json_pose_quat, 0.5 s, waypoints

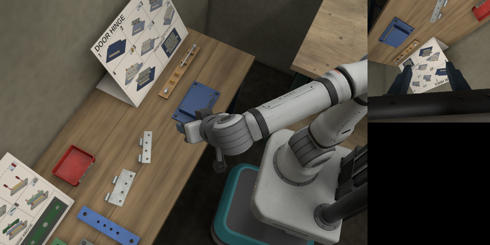R 418 150 1223, 49 -36 -79, 73 67 15, 59. Camera 314 563 2069, 13 -43 -89, -94 -34 2
{"arm": {"position": [0.418, 0.150, 1.223], "rotation": [0.316, 0.404, 0.856, -0.063], "gripper": 0.059}}

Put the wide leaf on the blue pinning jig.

{"arm": {"position": [0.459, 0.166, 1.161], "rotation": [0.159, 0.690, 0.706, -0.018], "gripper": 0.022}}
